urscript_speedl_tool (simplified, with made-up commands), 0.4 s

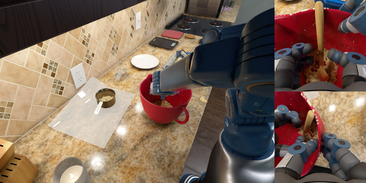R 195 433 582, -51 86 -7, 54 38 75, 1, tips 0 -13 116, 15 11 120, -16 11 120. L 125 458 534, 18 71 68, 98 -5 -21, 28, tips 0 26 108, 15 -25 109, -15 -25 109. Camera 1491, 1 66 75, 100 -1 0

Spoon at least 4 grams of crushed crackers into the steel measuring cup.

right: speedl(in_tool([0.000, 0.000, 0.000, 0.00, 0.00, 0.00]), a=5)
right: rq_move(255)
right: set_thumb([0.000, 0.000, 0.000])
right: set_index([0.000, 0.000, 0.000])
right: set_middle([0.000, 0.000, 0.000])
left: speedl(in_tool([-0.009, -0.001, 0.006, -0.09, -0.07, 0.01]), a=5)
left: rq_move(197)
left: set_thumb([0.000, -0.006, -0.003])
left: set_index([0.000, 0.003, -0.001])
left: set_middle([0.000, 0.003, -0.001])
